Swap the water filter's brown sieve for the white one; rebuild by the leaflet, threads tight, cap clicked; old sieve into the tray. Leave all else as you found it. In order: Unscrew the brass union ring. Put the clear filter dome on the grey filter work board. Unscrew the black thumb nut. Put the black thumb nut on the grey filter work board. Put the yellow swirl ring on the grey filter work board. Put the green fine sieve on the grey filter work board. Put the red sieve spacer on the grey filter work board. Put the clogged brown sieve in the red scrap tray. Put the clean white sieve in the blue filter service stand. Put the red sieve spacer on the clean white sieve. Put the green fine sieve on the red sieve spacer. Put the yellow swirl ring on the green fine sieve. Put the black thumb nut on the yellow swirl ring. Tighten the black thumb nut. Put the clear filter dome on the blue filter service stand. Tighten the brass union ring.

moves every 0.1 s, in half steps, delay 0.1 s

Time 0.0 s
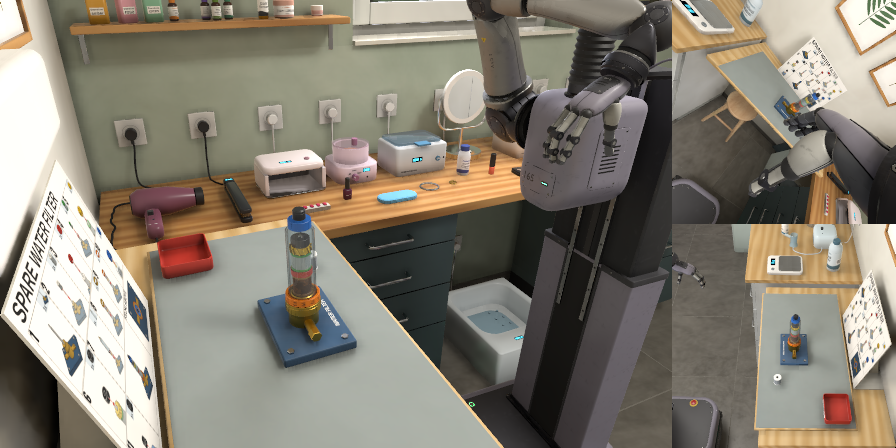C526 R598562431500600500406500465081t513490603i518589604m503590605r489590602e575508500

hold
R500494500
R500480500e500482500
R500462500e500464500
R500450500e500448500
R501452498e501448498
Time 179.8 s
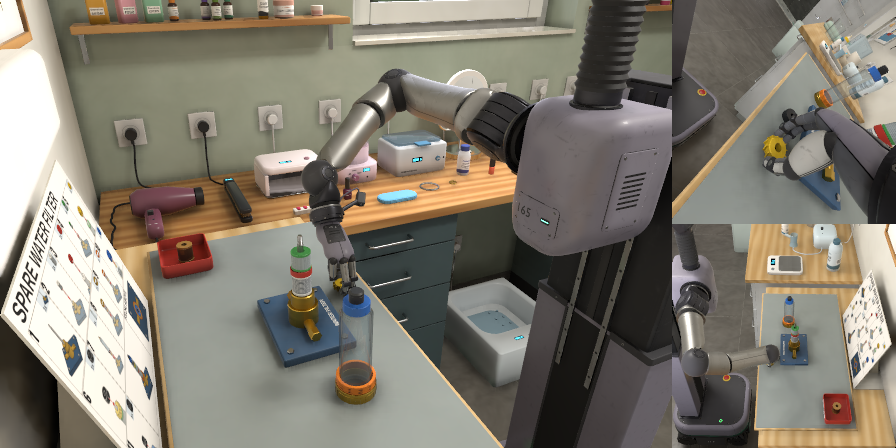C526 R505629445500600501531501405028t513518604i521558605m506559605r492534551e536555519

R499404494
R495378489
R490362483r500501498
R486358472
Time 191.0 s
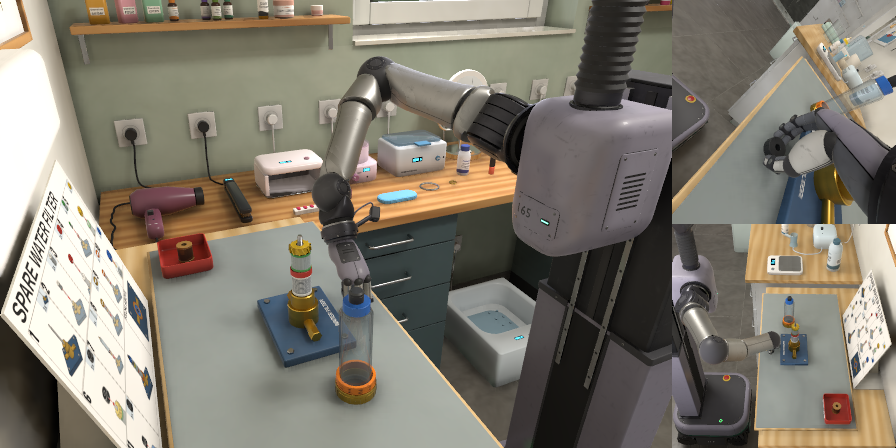C526 R511629428501600500531499405024t513520605i520557606m506557606r492534555e525547508

Rt501514496i499493498m499493497r500500497
Rt502523492i499492497m499492496
Rt502521493i499491497
R500498498t502521493i498489497m500490497r500500498
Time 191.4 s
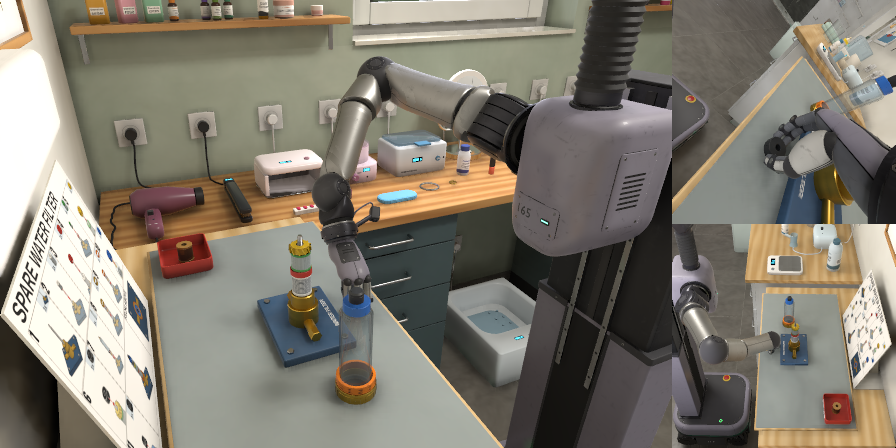C526 R511629428501600500531499405021t513522604i520556605m505556605r492534553e525547508

R500492498r500500498
R500484498m500489496r500500498
R502470498r500500498
R502452498
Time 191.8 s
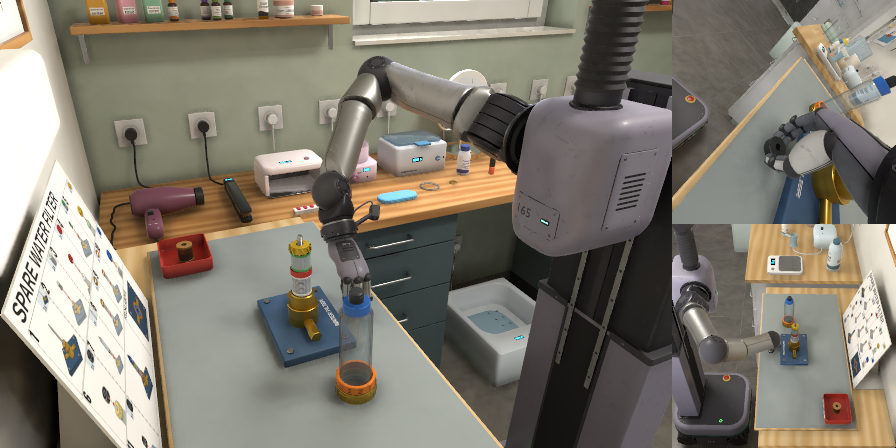C526 R511628428501600500531499405021t513522604i520556606m505556605r492534550e526546508

R500424498502498500500i499488496r500500498
R496396497502492500500
R493378495500482500500
R487372492500472500500t501520494r500501499
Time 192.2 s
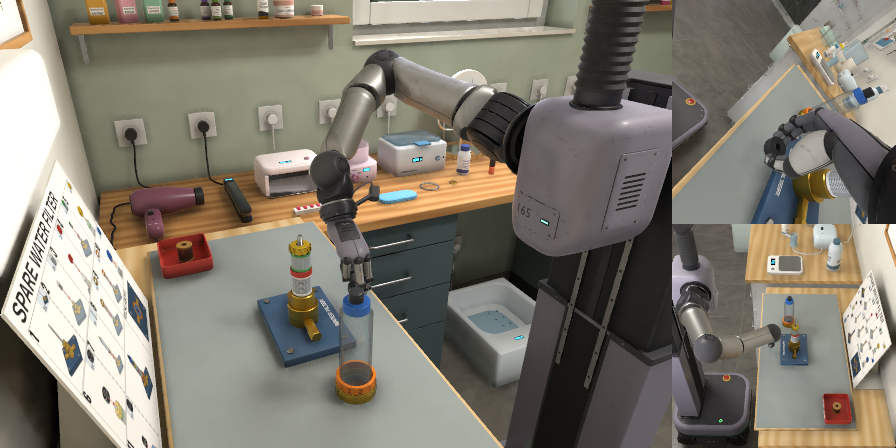C526 R511617428501600500533500406021t513522604i521555605m505556605r492534549e528544510

R479374489500458500500
R472380484500446500500
R464392479500432500500
R461404477500420500500i498490497m500490496r500501499
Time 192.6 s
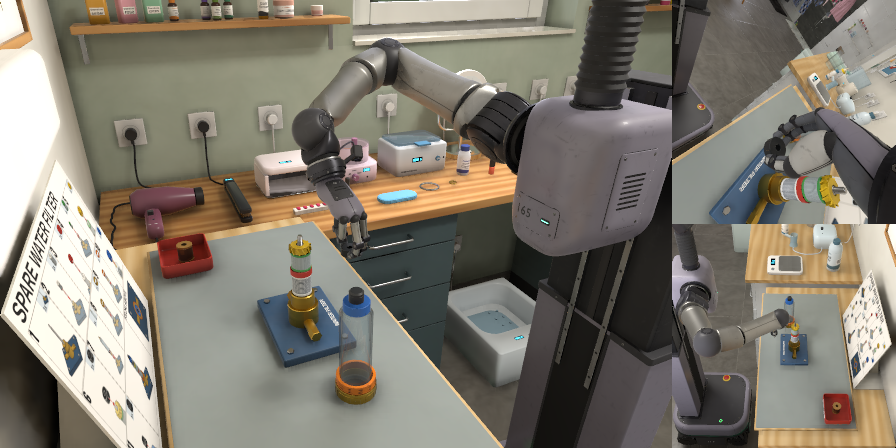C526 R507596427500600500556500417021t512522604i521555605m505555605r492535548e527537506

R455418472500410500500e444466402
R453430472500404500500
R450446469500398498500
R448460469500396498500
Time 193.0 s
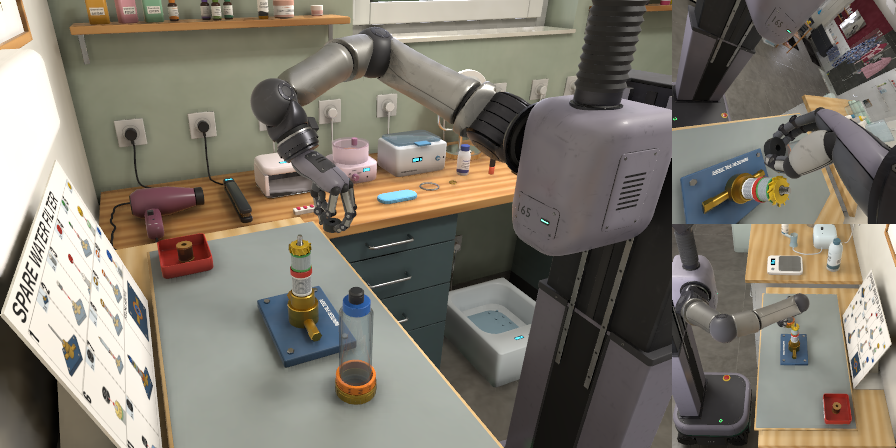C526 R500585424500600501585501448021t512521604i520555605m505555605r492536547e521532495

R448474469500394498500
R449488471500396500500
R459502476500412500500
R468512482500432500500
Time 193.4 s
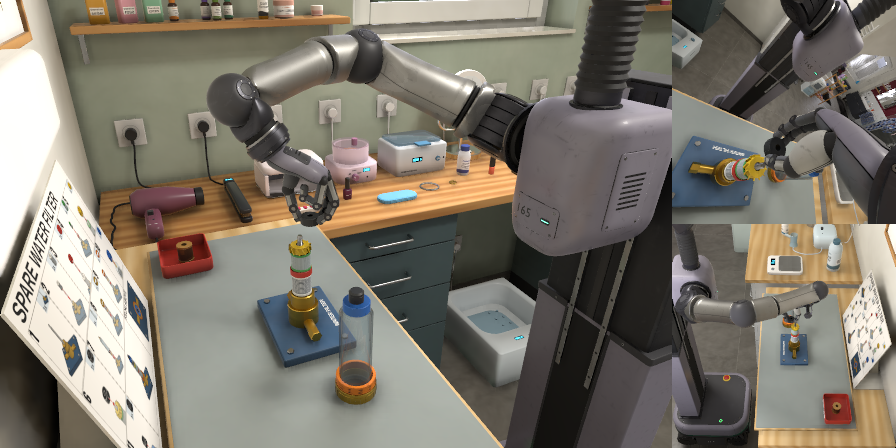C526 R492581419500600500600500501021t512521604i520555605m505555605r492536547e514531475

R481514489500458500500
hold
hold
hold
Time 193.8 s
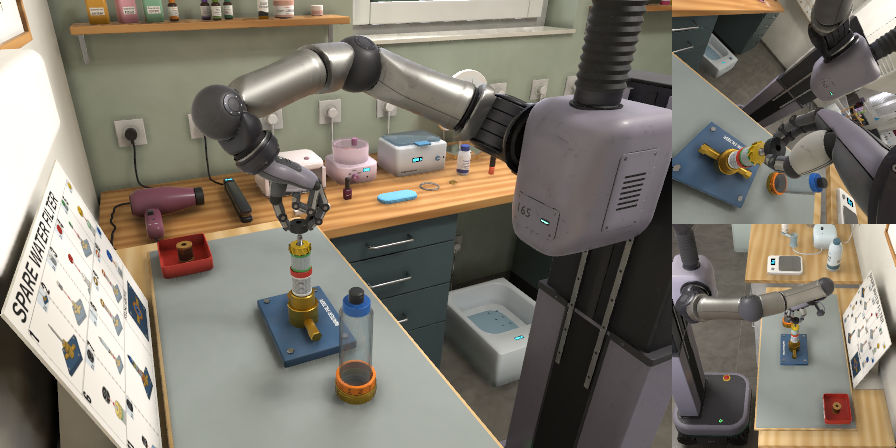C526 R488583417501600500597499524021t512521604i520555605m505555605r492536547e512533466

Rt503521493
hold
hold
hold
